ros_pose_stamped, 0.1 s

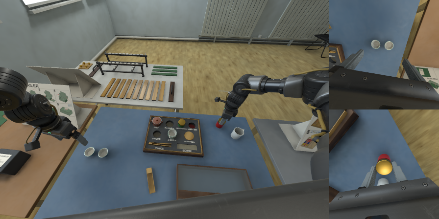R 528 -430 66, 0 0 -100, 80 -60 0, 44. L 400 359 223, 0 0 -100, 31 95 0, 110. Base. Camera 128 -8 693, 65 -7 -76, -11 -99 0
right_pose: {position: {x: 0.5281, y: -0.4300, z: 0.0662}, orientation: {x: 0.895, y: 0.447, z: 0.000, w: 0.002}}
right_gripper: {position: 0.0443}
left_pose: {position: {x: 0.3998, y: 0.3593, z: 0.2230}, orientation: {x: 0.158, y: 0.988, z: -0.001, w: 0.002}}
left_gripper: {position: 0.1100}
base: {forward: 0.0000, left: 0.0000, turn_left: 0.000}

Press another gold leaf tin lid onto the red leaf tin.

right_pose: {position: {x: 0.5282, y: -0.4300, z: 0.0599}, orientation: {x: 0.895, y: 0.447, z: 0.001, w: 0.002}}
right_gripper: {position: 0.0348}
left_pose: {position: {x: 0.3996, y: 0.3594, z: 0.2232}, orientation: {x: 0.158, y: 0.988, z: -0.001, w: 0.002}}
base: {forward: 0.0002, left: 0.0000, turn_left: 0.000}
